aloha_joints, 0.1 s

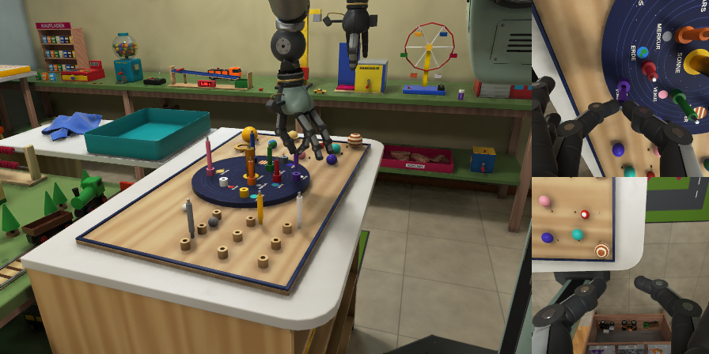R joints 141 67 -134 126 -83 17 -133, 409 -363 251, 0 0 -100, 10 -100 0, 31, tips 0 -25 145, 23 102 129, 0 23 146, -23 102 129. L joints 99 9 -112 97 -70 11 -19, 462 8 107, -8 2 -100, 96 -28 -9, 1, tips 0 11 144, 23 -78 145, 0 -8 146, -23 -78 145. Torso joints 760. Base. Camera 162 891 435, 36 -84 -40, -92 -38 -3
[1.720, 0.156, -1.950, 1.688, -1.226, 0.186, -0.339, 0.01, 0.000, 0.011, 0.144, 0.023, -0.078, 0.145, 0.000, -0.008, 0.146, -0.023, -0.078, 0.145, 2.459, 1.165, -2.336, 2.199, -1.444, 0.296, -2.314, 0.25, 0.000, -0.025, 0.145, 0.023, 0.102, 0.129, 0.000, 0.023, 0.146, -0.023, 0.102, 0.129, 0.760, 0.000, 0.000, 0.000]

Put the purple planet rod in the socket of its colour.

[1.708, 0.154, -1.958, 1.684, -1.217, 0.174, -0.341, 0.00, 0.000, 0.004, 0.142, 0.023, -0.077, 0.145, 0.000, 0.002, 0.142, -0.023, -0.079, 0.145, 2.460, 1.165, -2.336, 2.200, -1.444, 0.296, -2.314, 0.24, 0.000, -0.025, 0.144, 0.023, 0.102, 0.129, 0.000, 0.023, 0.146, -0.023, 0.102, 0.129, 0.760, 0.000, 0.000, 0.000]
